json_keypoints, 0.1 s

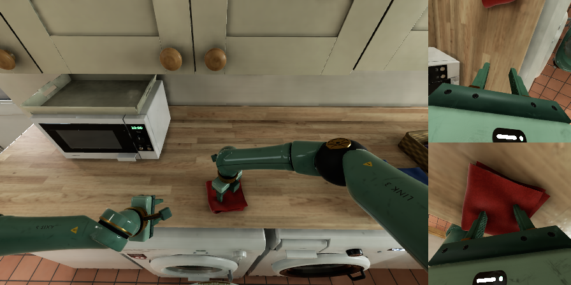R 446 -46 939, 0 0 -100, 70 -71 0, 58. L 346 182 1014, 56 -15 -81, -82 0 -57, 43. Base. Head 0 46. Camera 99 0 1583, 70 0 -72, 0 -100 0
{"right": {"points": [446.2, -45.7, 1058.9, 418.7, -17.7, 938.9, 473.7, -73.3, 938.8]}, "left": {"points": [278.7, 199.9, 1111.5, 320.1, 181.9, 995.9, 371.9, 181.8, 1031.7]}, "base": [0.0, 0.0, 0.000], "head": [0.001, 0.799]}

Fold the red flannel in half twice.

{"right": {"points": [441.0, -45.4, 1058.0, 418.1, -13.5, 938.1, 463.7, -77.1, 938.0]}, "left": {"points": [278.8, 199.8, 1111.5, 320.1, 181.8, 995.9, 372.0, 181.7, 1031.7]}}
